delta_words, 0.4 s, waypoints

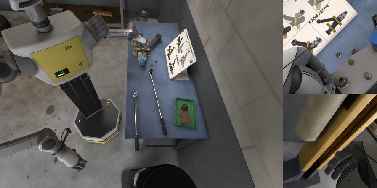R -293 876 58, 0 100 -1, 76 0 -65, 43, tips 14 21 134, 25 81 135, 7 80 136, -11 81 131. L 66 925 1032, -1 100 4, -99 -1 17, 0, tips 20 -57 127, 21 -65 136, 6 -63 132, -11 -45 62. Base. Camera 1025, 6 87 50, 100 -7 0

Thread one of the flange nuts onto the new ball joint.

R right 1 down 3 near 5 tipaway 0 open 1t500499500m500500500r500500500 L right 3 down 2 near 22 tipnear 2 cw 40 tipleft 1t498507504i504509498m500497501r500499497 B501500498
